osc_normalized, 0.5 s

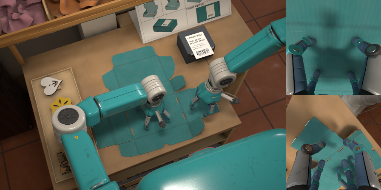R 362 -118 81, 1 17 -99, 2 99 17, 54, tips 0 -31 127, 37 0 128, 0 36 129, -37 0 128. L 411 52 14, 1 -1 -100, -73 69 -1, 99, tips 0 58 123, 56 0 122, 0 -54 123, -61 0 123. Base. Camera -56 225 1168, 43 -13 -89, -33 -94 -2

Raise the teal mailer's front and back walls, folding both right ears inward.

[0.020, 0.002, -0.003, 0.013, 0.012, -0.014, 0.41, 0.000, 0.025, -0.017, -0.052, 0.000, -0.026, 0.000, -0.057, -0.030, 0.054, 0.000, -0.027, 0.000, 0.000, 0.000, 0.000, 0.000, 0.000, -0.59, 0.000, 0.000, 0.000, 0.000, 0.000, 0.000, 0.000, 0.000, 0.000, 0.000, 0.000, 0.000, 0.000, 0.000, 0.000]
